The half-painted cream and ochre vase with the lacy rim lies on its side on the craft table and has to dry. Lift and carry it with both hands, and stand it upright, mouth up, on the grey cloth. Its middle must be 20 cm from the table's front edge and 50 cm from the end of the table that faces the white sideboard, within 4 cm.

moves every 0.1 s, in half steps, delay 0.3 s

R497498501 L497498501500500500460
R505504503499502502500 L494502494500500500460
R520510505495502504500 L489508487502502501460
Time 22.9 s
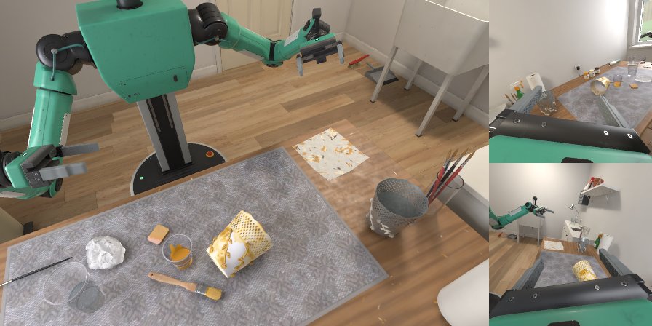C548 R417604348596508527528460413110e333670385 L555608440491507401408537511110e530658563

R543522506491506511500 L480518470504504500461
R566536506485510519500 L471530453506506501500
R579546507482514524500 L463540440508508502500
R582548506481514526500 L461542436508508502500
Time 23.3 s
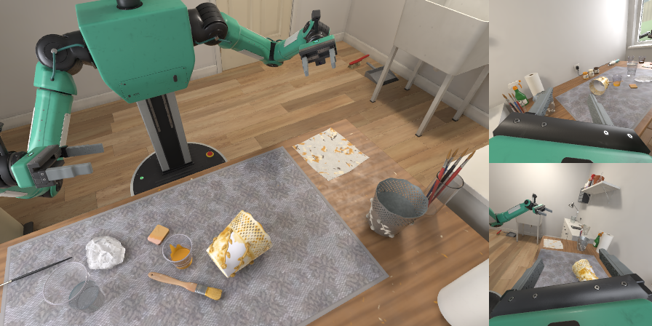C548 R421606348596511526528459413110e334670385 L554609437490508401408537512059e530658562

R580548505481514526500e531488483 L459542435508508502500
R577548503481514526500e538488483 L459544435509508505500
R573548501481514526500 L459544435509510505500
R568546498478516526500 L458544437510510503500
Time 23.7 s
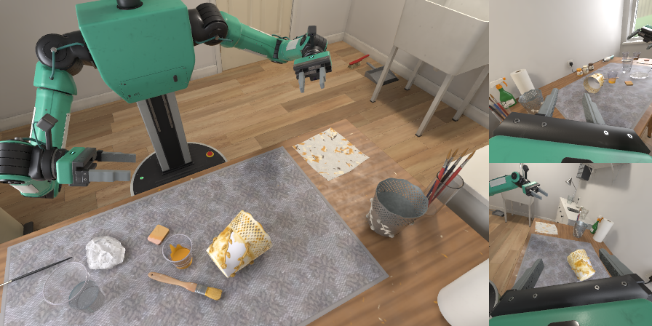C548 R435615349595527516528454416110e337668382 L548617426485512402408535519048e536653560

R563546495478516526500 L458542437510510503500
R559544495481514526500 L458542437510510503500
R555544493481514526500 L458542437511510504500e529504426
R552544491480516527500 L459544435511510504500e513536417
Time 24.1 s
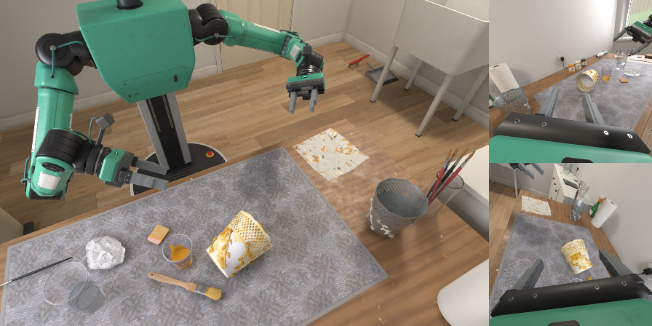C548 R453626349587548499529446421110e344665378 L538628410477519405409530528048e546643553

R546542488480514527500 L456542436511510504500e503552411
R543540486481514526500 L454542436511512504500
R537540484479514525500 L454542436512512503500
R533540482479514525500 L454542436512512503500
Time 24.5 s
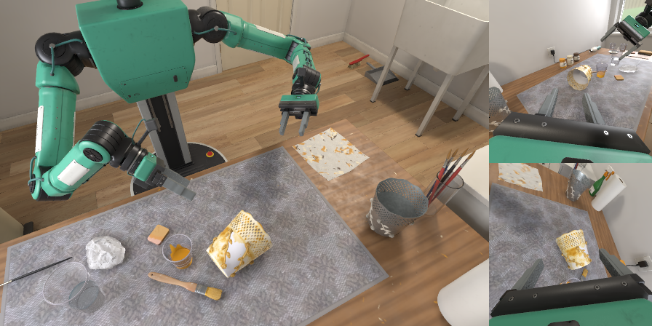C548 R465636346575563483532441426110e353660375 L530637396469525408411525537048e552643539

R530538480481514526500e549484496 L453540438513514505500
R526536478481514526500 L453540438515514506500
R522536478481514526500 L452540440516514505500
R517534478479514525500 L449540440516516505500
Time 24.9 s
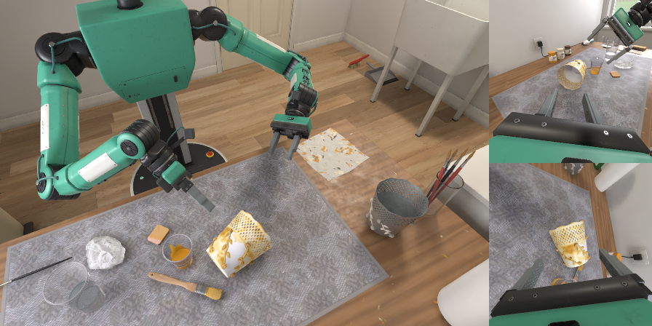C548 R474645342560572466537437431110e362656372 L520647382460532414414519547048e551653521

R513532477482514524500e530462485 L450538446515516506500
R510526478483512522500e522450478 L455534453515516506500
R504518481486510517500e515456481 L464524466512512503500
R502512489492506509500e510470487 L477512480508508502500
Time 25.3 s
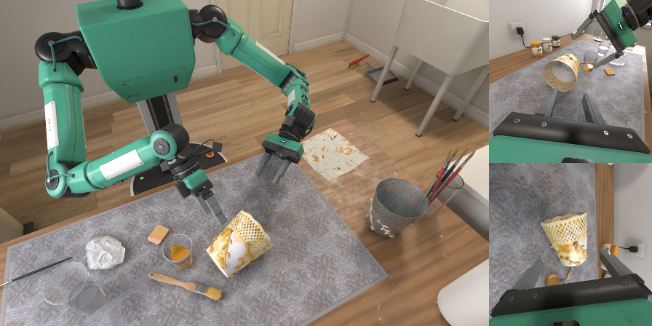C548 R479653338542576450542435437110e372652371 L510656369449539424419509559048e547660502

R499504495497502505500e504482493 L489504491504504500500
L495502497
R497498501500500500500 L496498500500500500500
hold
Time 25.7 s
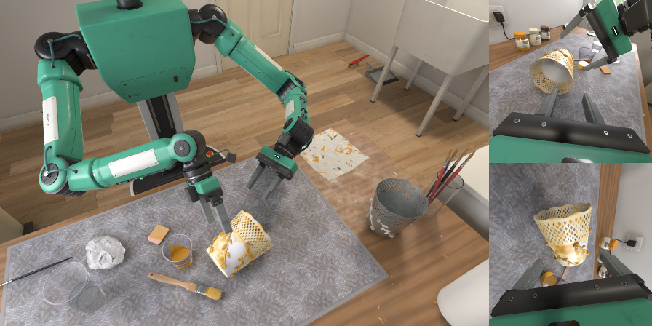C548 R480657334530575441545435439110e375643368 L504661362442543431424502565048e544661490

hold
L499498502
R496498502
L498496503
R496496502
hold
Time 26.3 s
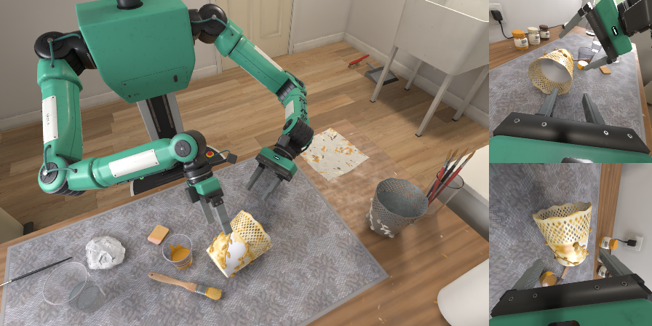C548 R480657334529575441546435439110e375643367 L504661362441544432424501566048e543661489

hold
hold
R498510492500502500500e497488494 L490506490
R499520481e491478488 L481514477500502500500
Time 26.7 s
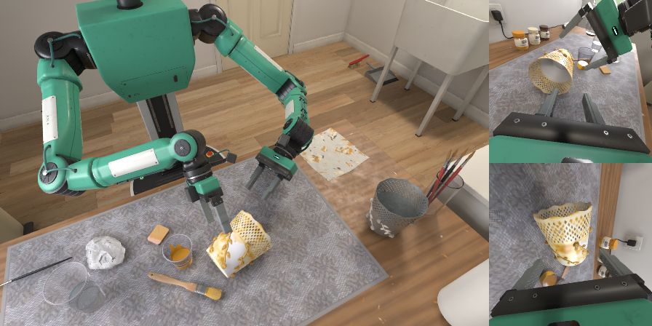C548 R480657334529575441546435439110e375643367 L504661362442544432424501565048e543661490

R503532471500502500500e495474488 L469522466500504500500
R506536469500502500500e502478492 L463526460
R509538468e508492498 L461528456
R511536469e511504504 L461526459
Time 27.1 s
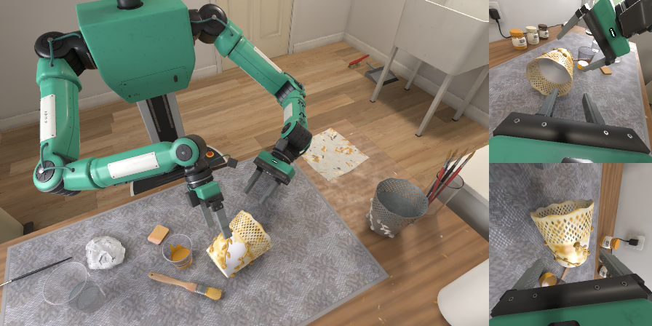C548 R480660331529575441545435439110e374640366 L502663359441544432425501566048e542662487

R511532476 L464522466
R508524482 L472516472
R505516487 L480510482
R502508492 L488504489
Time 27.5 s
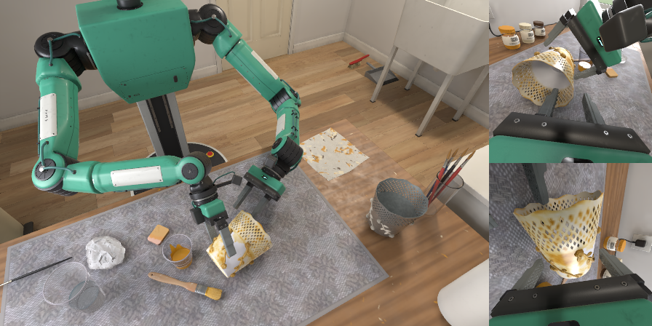C548 R482669324528575441545435438110e375638365 L494669350440544433426501567048e536665479

R501504498 L493500496
hold
hold
hold
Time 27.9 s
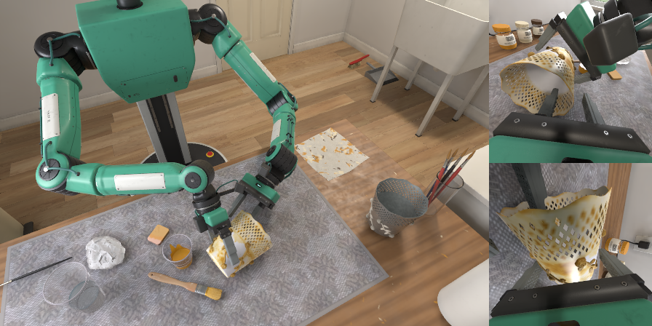C548 R484672321528575440545435439110e377639366 L490671346440544433426501567048e533666474

R497498501500502500460 L499498502500500500460
R497498501500502500460 L499498502500500500460
R499496502500500500460 L499498502500500500460
R499496502498500499490 L497498501500500500477
R498498503500500500490
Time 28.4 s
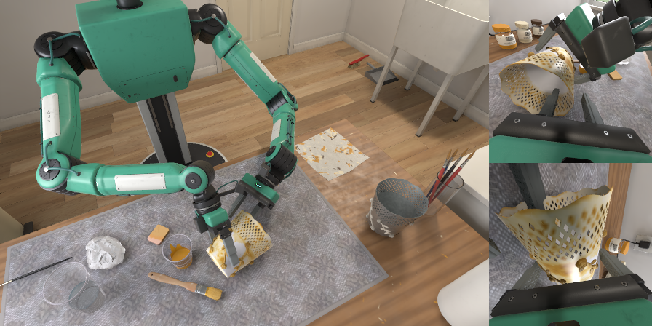C548 R484673321527575440544435438101e377639366 L490671346440544433426501567034e533666474

R498498503500498500490
hold
hold
hold
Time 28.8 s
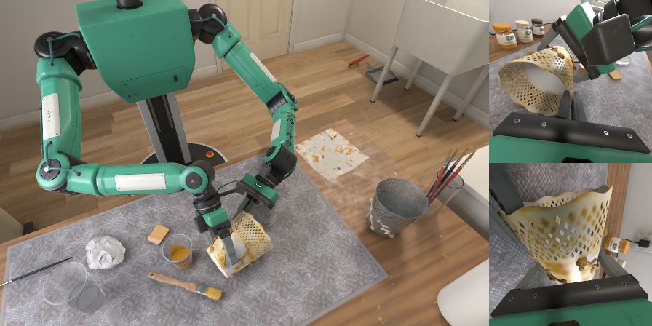C548 R484672321527575440543435438100e377639366 L490672346440544433425501567005e533666474

hold
R500488504 L497486501
R500474507500498500500 L500474504499502497500
R503458518506498494500 L503454515504502493500
R508452530510498487500 L507440525508502486500
R513456538515500481500 L510440534515502478500
R516468544520500477500 L513448538519504474500
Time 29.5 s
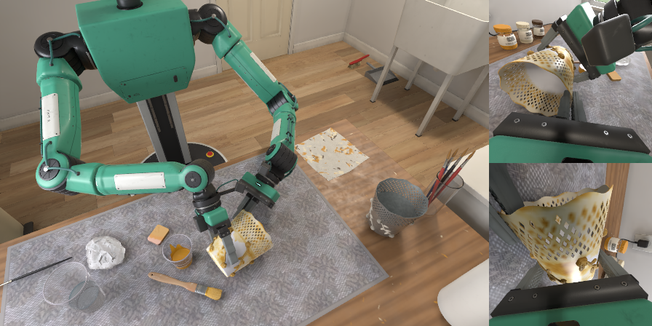C548 R484671321528575440543435438100e377638366 L490670346440544433425501566005e534665474

R518478545522500474500 L512456539520504473500
R518486545520498473500 L512464539520504473500
R518492545520498473500 L510468538521504471500
R518494545520500473500 L509472536521504471500
